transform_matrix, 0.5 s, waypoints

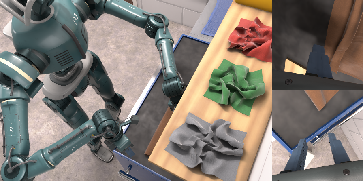R 464 -215 474, 26 -2 -96, 91 -34 25, 41. L 620 25 427, 41 1 -91, -91 1 -41, 0. Base. Camera 736 -403 1417, -34 39 -86, 86 49 -12
right matrix: 0.333 0.905 0.264 0.464 0.940 -0.341 -0.018 -0.215 0.073 0.254 -0.964 0.474; gripper: 0.041
left matrix: -0.003 -0.912 0.411 0.620 -1.000 0.007 0.007 0.025 -0.010 -0.411 -0.912 0.427; gripper: 0.000
base: 0.000 0.000 0.000

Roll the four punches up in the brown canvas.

left matrix: -0.003 -0.940 0.342 0.597 -1.000 0.006 0.007 0.008 -0.009 -0.342 -0.940 0.434
